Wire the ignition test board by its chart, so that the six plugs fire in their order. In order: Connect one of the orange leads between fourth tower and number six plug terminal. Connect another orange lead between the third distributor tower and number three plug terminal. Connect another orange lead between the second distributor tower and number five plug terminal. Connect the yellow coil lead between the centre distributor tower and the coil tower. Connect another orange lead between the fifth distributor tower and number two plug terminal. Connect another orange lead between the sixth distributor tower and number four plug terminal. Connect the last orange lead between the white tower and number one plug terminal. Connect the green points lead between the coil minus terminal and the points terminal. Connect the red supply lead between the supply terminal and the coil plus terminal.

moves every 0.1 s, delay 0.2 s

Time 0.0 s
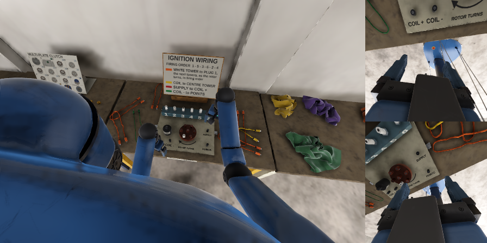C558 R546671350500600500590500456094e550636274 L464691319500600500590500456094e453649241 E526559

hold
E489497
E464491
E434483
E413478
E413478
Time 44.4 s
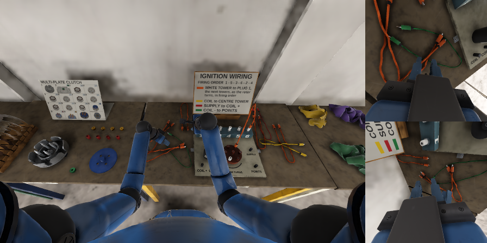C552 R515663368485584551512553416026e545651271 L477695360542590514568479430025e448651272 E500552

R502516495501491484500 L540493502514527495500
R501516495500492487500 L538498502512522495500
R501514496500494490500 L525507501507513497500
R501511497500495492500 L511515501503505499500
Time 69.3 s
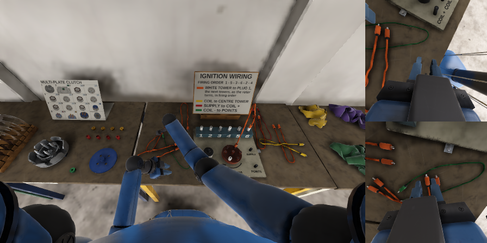C552 R492698367516599507535501406025e523634295 L481696317556581517529500404025e445654228 E500552

hold
hold
R501496498500499497500 L488496509
R501493494501499495500 L474492520
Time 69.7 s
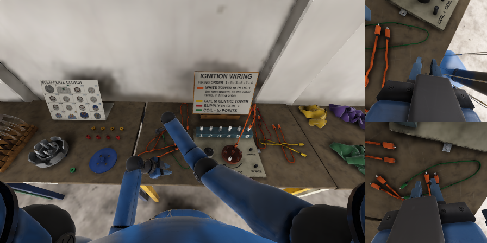C552 R491697367516598507535501406025e523634295 L481696317556581517529500404025e445654227 E500552

R501493493502499494500 L464489529500499500500
R501494493503499492500 L458488535
R502494493503498490500 L458488542499499500500
R502494493503498490500 L461490547499498500500
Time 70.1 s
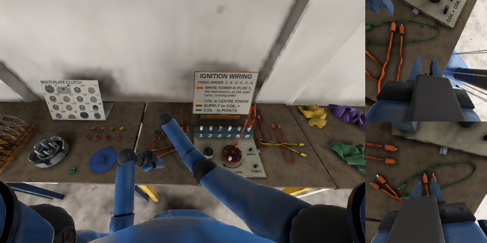C552 R492694365525596510537500407025e521635292 L466691329556581518530500404025e447655241 E500552

R502493492504498490500 L468494552
R502494492504498491500 L476498556500499501500
R502498491503499493500 L488503559501498501500
R501503492503499495500 L499508559
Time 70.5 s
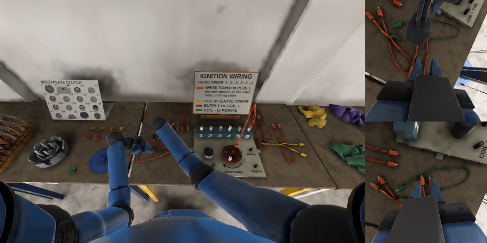C552 R493691361538591516540500408025e519636289 L452689352556581518531499405025e441653265 E500552

R501507495502500497500 L510512552500499500500
R501509498 L517512544500498500500
R500509500 L518511533
R500507499 L514509523
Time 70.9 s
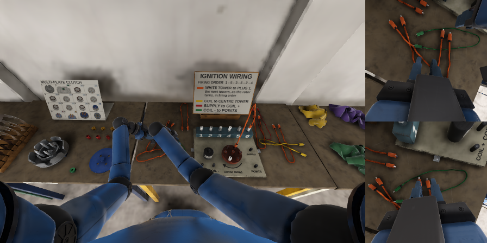C552 R493693359543588519540500408025e519637286 L454693372556580518533499406025e438647281 E500552

R500503499 L508505512
hold
hold
hold
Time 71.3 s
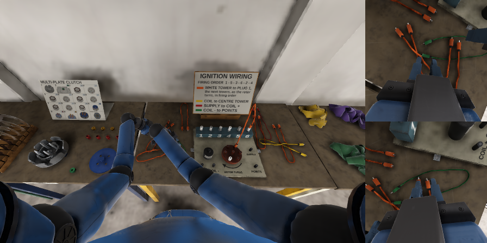C552 R493696359543588519540500408025e519637286 L459696381556581519534499406025e438643291 E500552

hold
hold
R496514499500499499500
R493528498500498498500
R494532498
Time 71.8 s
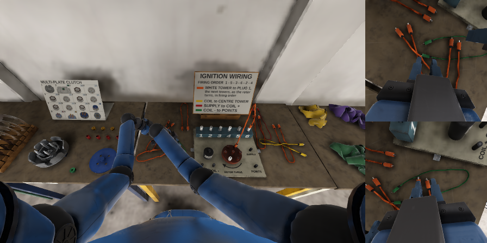C552 R493696359543588519540500408025e519637286 L459696381556581520534499406025e439643291 E500552

R496530498
R498523499501499500500
R500516500
R500508500
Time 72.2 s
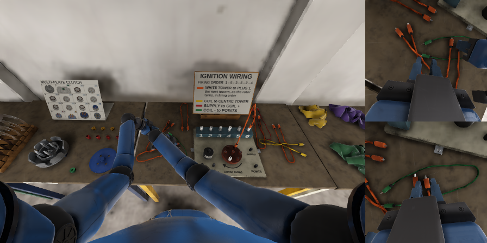C552 R491710358545587519541499409025e514633290 L459696381556581520534499406025e439643291 E500552

hold
hold
hold
R500501499499500500475
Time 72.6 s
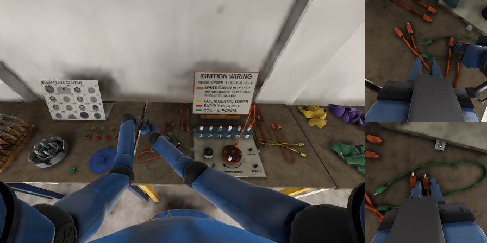C552 R490713358544587520542500409026e513632291 L459696381556581520534499406025e439643291 E500552

hold
hold
hold
hold
R501501499500500500500
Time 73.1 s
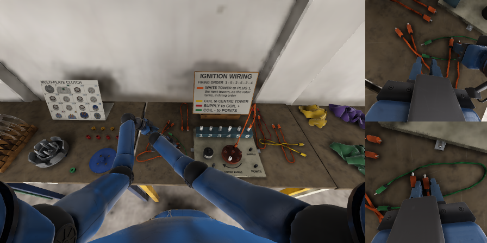C552 R490713358544587520542500409022e513631291 L459696381556581520534499406025e439643291 E500552

hold
hold
hold
hold
R504490497501500500500 L514497497
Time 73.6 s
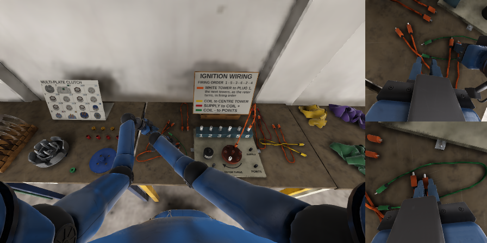C552 R490713358544587520542500409014e513632291 L459696381556581520534499406025e439643291 E500552

R508480495504500502500 L528495494500500501500
R514481493511500504500 L536493491
R518487491518501506500 L538492490
R519491490522501508500 L541492490
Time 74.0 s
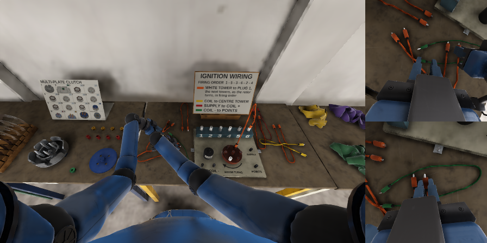C552 R493708357542587525542505409014e518637285 L467694379555581520534500406025e442644288 E500552

R519492490525501510500 L547492489
R520493490527500512500 L551492489
R520493490526499512500 L548497490
R518493490522499511500 L538504491
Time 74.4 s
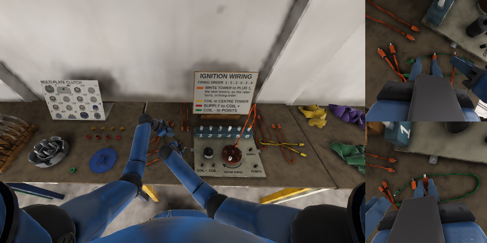C552 R502704352529577557537546419014e539653260 L489691374555581520534500406025e450647283 E500552

R516494490516499509500 L522512495
R513496492511499506500 L509516498
R506498496 L501510500
R501499499502500500500 L499503500
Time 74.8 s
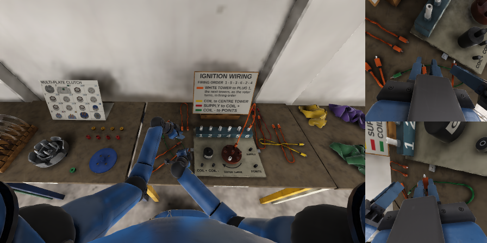C552 R508702349519565574531568433014e549655249 L500694372555581520534500406025e452647282 E500552

L499500500501500500500
hold
hold
L492511495500489500500
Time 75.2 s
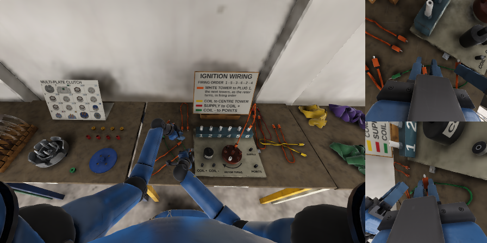C552 R509701348518562576530570436014e553656245 L500696372555581520534500406025e453648281 E500552

L484524490500478499500
L484531489500477499500
L489530493501481499500
L495525497501489499500
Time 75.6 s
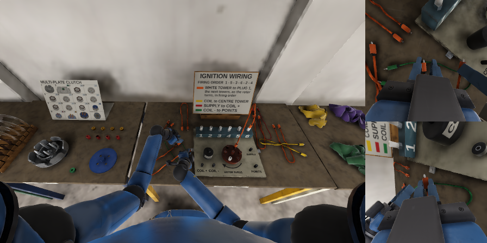C552 R509701348518562576530570435014e553656245 L495704369549581533556500417025e451652271 E500552

L498519499
L500510500
L500503500
hold
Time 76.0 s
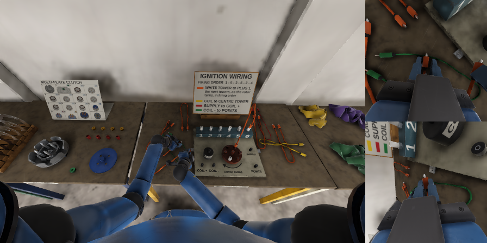C552 R509701348518562576530570435014e553656245 L494712368547580538564500423025e451652268 E500552

hold
L500501500500500500475
hold
hold
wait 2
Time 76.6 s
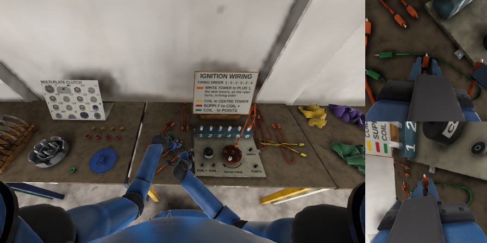C552 R509701348518562576530570435014e553656245 L494712368547580538564500423025e451652268 E500552

hold
hold
hold
L500485501
L500468501
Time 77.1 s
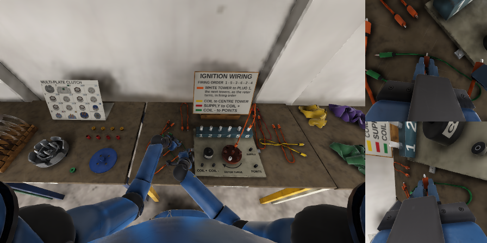C552 R509701348518562576530570435014e553656245 L494712368547580538564500423013e451652268 E500552

L501454500499500500500
R500497500 L502446499498498499500
R501485500 L502441499495493495500
R502470500 L503440499492487491500
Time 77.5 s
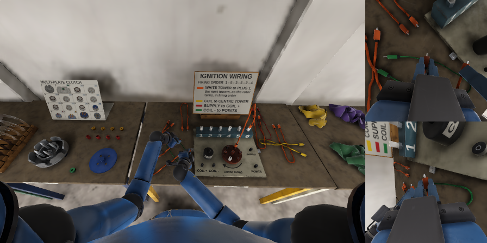C552 R509701348518562576530570435014e553656245 L494700368546580538564500423013e451653267 E500552

R507458501496502501500 L505440499490483489500
R513452503491505503500 L506439498488481487500
R521452505486508505500 L507439497486479485500
R527453506482510507500 L507439497484477484500
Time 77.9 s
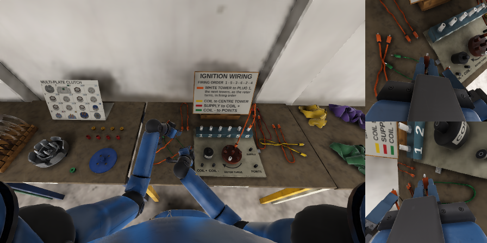C552 R511687348519566573528568432014e552656246 L495671367549578539578481440013e452651272 E500552

R530455506479510510500 L507441497483476484500
R530455507479509514500 L507442497482476483500
R529454509489507519500 L512445497481476482500
R528453512500506524500 L518449496480476482500
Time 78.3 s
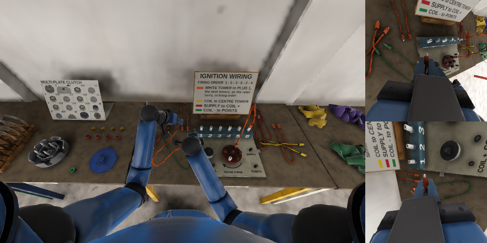C552 R523667351517585550509549413014e546653262 L498645366553575539585452477013e454647282 E500552

R528453513506506529500 L530460493480477483500
R527454514507506532500 L541472492480477483500
R527460518503507533500 L549484492479477483500
R529467523498506533500 L552494492479478483500
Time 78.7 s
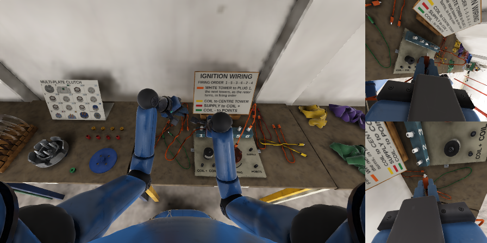C552 R535646356486586550483547414014e552651271 L508626363559572537569431524013e460642290 E500552

R531478530492503531500 L552499493478478483500
R533487536488500528500 L552499493478479483500
R533494537488497524500 L551500494478480484500
R532499536489495521500 L550500493479481485500
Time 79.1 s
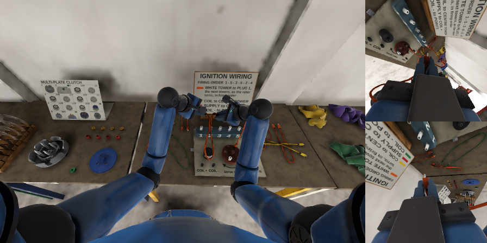C552 R546634365455575548459531414014e561647282 L528623360564568535540431561013e467641290 E500552

R528511532493494519500 L552500492479481486500
R523525528497494517500 L554501491478481485500
R514539519502498515500 L551512491478482486500
R505550510507502513500 L546527492478483486500
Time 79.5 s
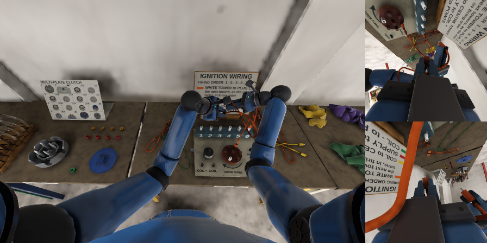C552 R562636382426560531461500408014e578634298 L554623357569564532500455589013e479637288 E500552

R499557504506503508500 L531541495480485487500
R498559500503502503500 L513552497482487489500
R497555499 L503559499487490492500
R497550499 L499561500492494496500
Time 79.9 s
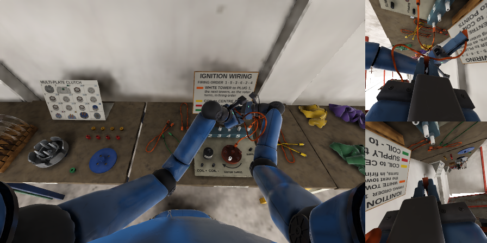C552 R564658387417544535460499408014e578637294 L571636354574561530472488595013e480640283 E500552

R499540500 L498561500
R500531499 L498560500499499499500
R500519499 L499555499
L499550499
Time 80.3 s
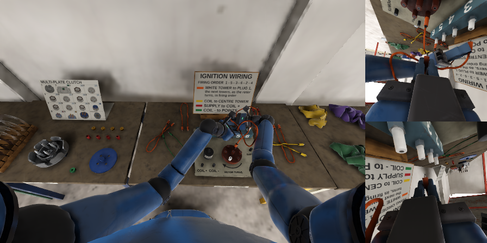C552 R564676387418544536460500408014e579636295 L572660354575560529464500593013e476643279 E500552

L499541499
L498532499
L498519499
hold
